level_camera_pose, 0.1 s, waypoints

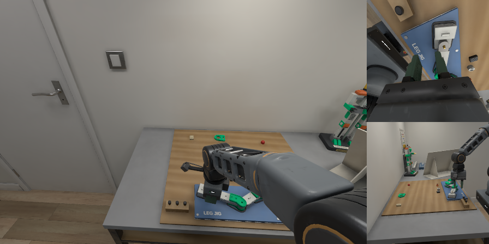R 98 533 330, 1 100 0, 25 0 97, 32. Base. Camera 622, 0 57 82, 100 0 0
R524633333501600500525500597032 B500500500

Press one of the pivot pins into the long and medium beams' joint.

R504634332501600500515500599032 B500500501
